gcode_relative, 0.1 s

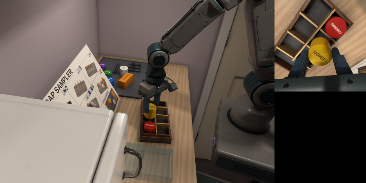R 437 135 959, 0 0 -100, 44 90 0, 44. Camera 286 813 1521, 24 -78 -58, -94 -34 7

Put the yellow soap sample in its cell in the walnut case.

G91 G1 X-0.1 Y-0.2 Z-5.9 A0.0 B0.0 C0.0 S37.9
